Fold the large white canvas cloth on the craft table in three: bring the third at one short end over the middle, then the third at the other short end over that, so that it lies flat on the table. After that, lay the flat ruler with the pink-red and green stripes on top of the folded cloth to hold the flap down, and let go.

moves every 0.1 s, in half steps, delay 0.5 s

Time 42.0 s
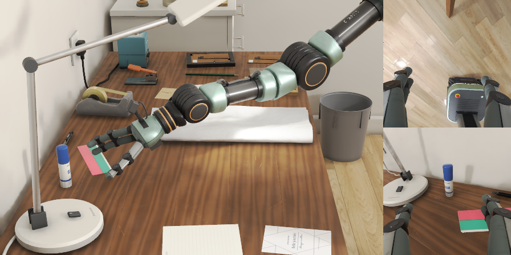C525 R446667566416541465463502593126t500425646i512574647m488574646e566633624 L616697481500600500434500575126t500575645i512426647m488426647e674657531

hold
hold
hold
hold
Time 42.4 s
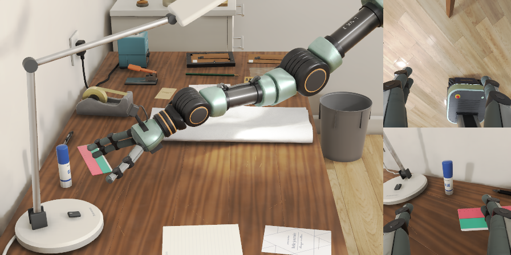C525 R446668566416541465463502593126t500425646i512574647m488574646e566637624 L616698481500600500434500575126t500575645i512426647m488426647e674661531

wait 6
R502500502502500498500
R504508501504500489500
R504512501505500485500
R504510501504500489500
R502506502
R502504502
R506502501
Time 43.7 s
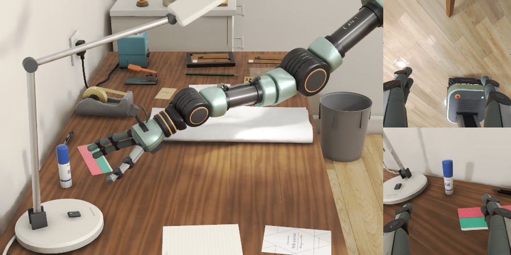C525 R446668566416542466463502593126t500425646i512574647m488574646e566637624 L616698481500600500434500575126t500575645i512426647m488426647e674661531

R516502497503500493500
R523502495505500487500
R531502493506500480500
R537502492509500474500m500500501
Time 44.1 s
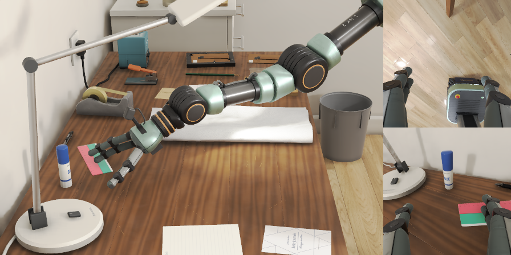C525 R446671566419549467463503593126t500425646i512574647m488574646e564634622 L616698481500600500434500575126t500575645i512426647m488426647e674661531

R541502489508500472500m500499501
R543504489508500472500
R547504488508500472500m500496502
R550504487508502470500m500495502
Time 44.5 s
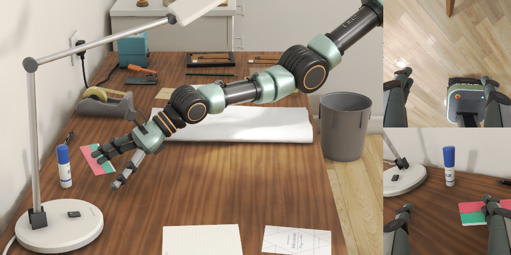C525 R449672565422553468463502593126t500425646i512574647m488574646e565635622 L616698481500600500434500575126t500575645i512426647m488426647e674661531

R554504486508502470500m500494503
R556504486508500470500m500492503
R560506485508500470500m500492503
R564506484508500470500m500491503
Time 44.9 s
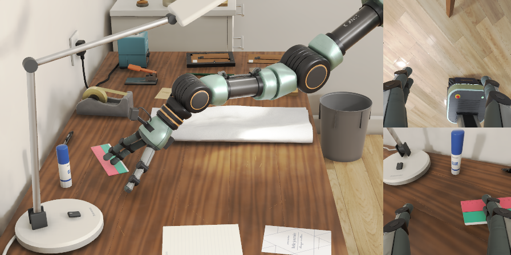C525 R457672563433569472464502593126t500425646i512574647m488577645e565634620 L616698481500600500434500575126t500575645i512426647m488426647e674661531

R568506484506502470500m500491503
R570506483505502474500m500491503
R572506485502500481500
R574506484501500485500m500493503
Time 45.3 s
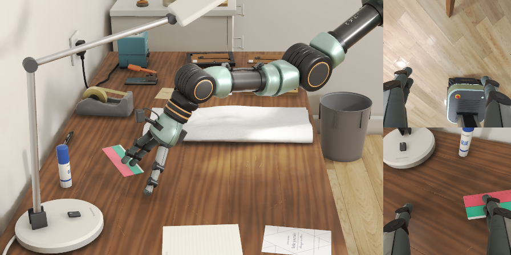C525 R467672561448582478464503593126t500425645i512574647m488578645e565631616 L616698481500600500434500575126t500575645i512426647m488426647e674661531

R574506484
R570504485
R561506489
R545506490
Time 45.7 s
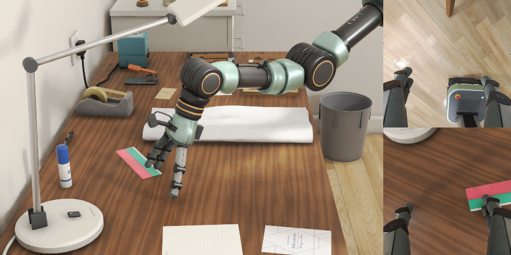C525 R481673557465592484465503594126t500425645i512574647m488574646e567630612 L616698481500600500434500575126t500575645i512426647m488426647e674661531

R525506495
hold
hold
hold
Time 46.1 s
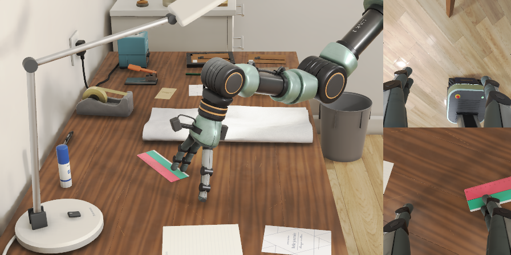C525 R496673554470594485465503594126t500425646i512574647m488574647e574639610 L616698481500600500434500575126t500575645i512426647m488426647e674661531

Rm500494502
hold
hold
hold
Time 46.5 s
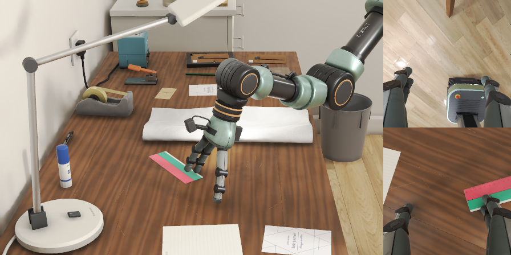C525 R502673553470594486466503594126t500425646i512574647m488574647e578642610 L616698481500600500434500575126t500575645i512426647m488426647e674661531

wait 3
R502492502m500495501
R502480502
R500472502m500497501
R498472502m500503499
R500482502m500505499
hold
Rm500503499
hold
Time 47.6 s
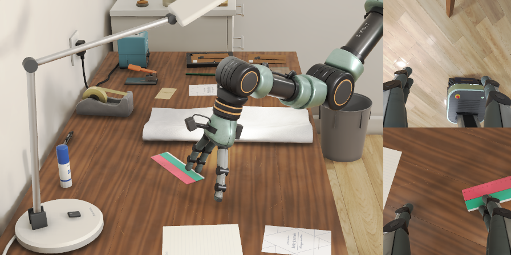C525 R502671553471594485466504594126t500425646i512574647m488569648e578642609 L616698481500600500434500575126t500575645i512426647m488426647e674661531

hold
hold
R490498510500496500500
R476498519500492500500
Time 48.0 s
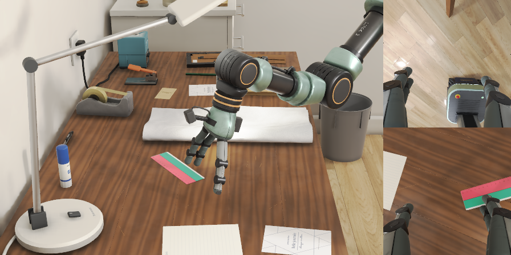C525 R502668553471594484466505594126t500425646i512574647m488574647e577641609 L616698481500600500434500575126t500575645i512426647m488426647e674661531

R463498530500488500500
R458498535500486498500
R465498530500488498500
R476498521500490500500
R490496510
R497496505
